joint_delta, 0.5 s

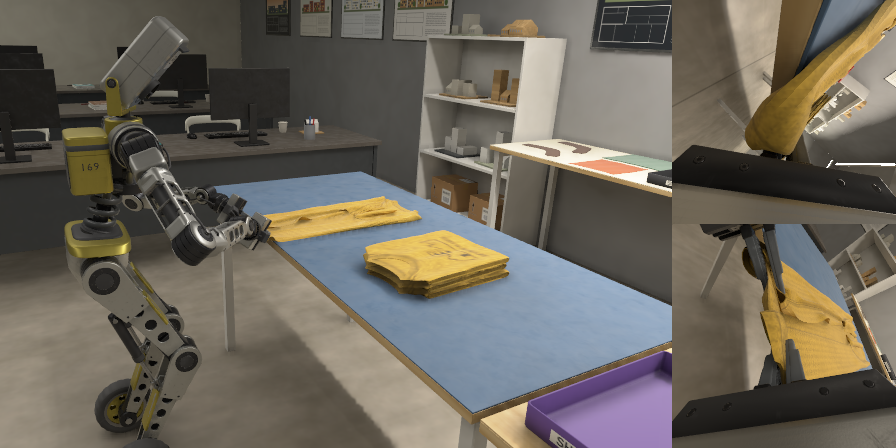R joints 17 52 -52 116 -146 19 -53, 434 -97 12, 61 66 -43, 58 0 82, 7. L joints 8 25 -41 114 -157 37 116, 434 0 14, 63 -65 -43, 57 1 82, 7. Torso joints 379. Base. Camera -175 -1730 646, 45 83 -32, 89 -46 3

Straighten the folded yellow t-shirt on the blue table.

R501509504519508519509500 L495502505521502524508499
